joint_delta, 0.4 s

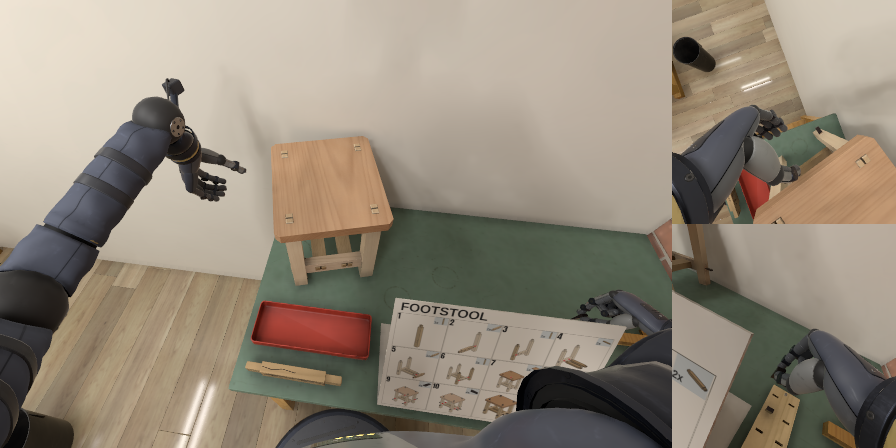R joints -39 41 37 63 119 -51 -65, 239 -627 144, 23 32 -92, 96 -23 16, 0, tips 15 39 124, 16 55 126, 7 45 63, -10 42 56, -22 42 51. L joints 58 19 -50 69 47 -86 119, 673 95 333, 14 -68 -72, -25 -72 64, 58, tips 15 -10 124, 21 -84 125, 4 -83 125, -12 -84 122, -28 -86 110. Torso joints 880. Base. Head -14 54. Camera 122 -18 842, 58 -14 -80, -24 -97 0

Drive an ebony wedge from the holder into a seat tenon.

R564564429525509490564501t501508497i501492497m500499500r500500500l500500500 L499501500501500501500499t500500500i500500500m500501500r500500500l500500500 B500500500
